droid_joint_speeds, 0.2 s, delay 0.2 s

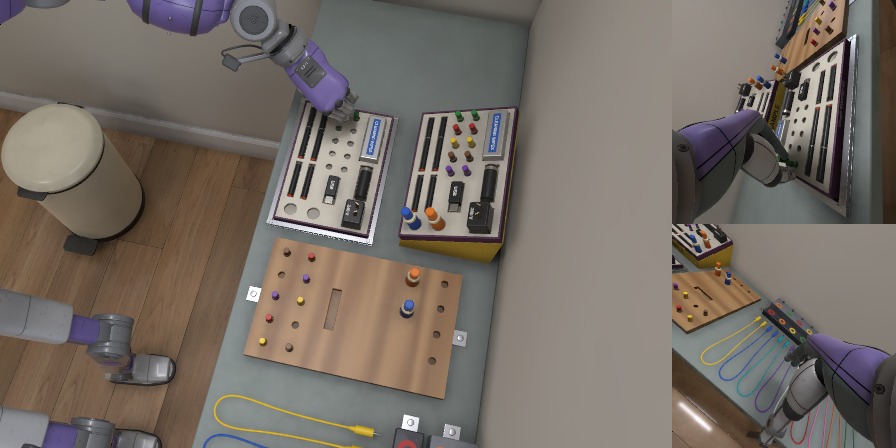R joints 24 33 -12 144 21 -103 33, 362 -192 130, -10 0 -99, 99 0 -10, 96, tips 15 -12 123, 21 106 124, 4 106 125, -13 107 122. L joints 43 65 -37 76 102 -30 -80, 525 448 27, 36 23 -90, -64 77 -6, 6, tips 15 -32 125, 15 -62 126, 7 -44 69, -10 -41 61. Torso joints 449. Base. Camera 572 -119 914, -4 37 -93, 100 7 -2

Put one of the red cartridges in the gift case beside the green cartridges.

[0.01, 0.00, -0.01, 0.00, 0.00, 0.00, 0.00, 0.00, 0.000, 0.000, 0.000, 0.000, 0.000, 0.000, 0.000, 0.000, 0.000, 0.000, 0.000, 0.000, 0.12, 0.12, -0.30, 0.75, -1.34, 0.13, 1.61, 0.91, 0.000, 0.000, 0.000, 0.000, 0.000, 0.000, 0.000, 0.000, 0.006, 0.000, 0.001, 0.005, 0.000, 0.000, 0.000, 0.00]
